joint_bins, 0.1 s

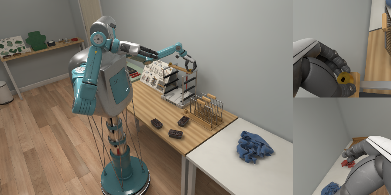R joints 84 52 -22 122 77 -93 103, 418 -197 1549, 35 80 -49, 92 -39 1, 96, tips 15 -12 123, 21 106 124, 4 106 125. L joints 17 53 13 83 50 -75 -4, 460 575 1125, -1 0 -100, -99 -17 1, 21, tips 16 -29 124, 24 -64 125, 6 -66 125. Torso joints 495. Base. Camera 803 -1036 1871, -37 77 -52, 92 39 -8

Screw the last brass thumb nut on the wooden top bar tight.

128 128 128 128 128 128 128 255 128 128 128 128 128 128 128 128 128 151 130 114 98 151 115 72 17 128 128 128 128 128 128 128 128 128 128 128 128 128
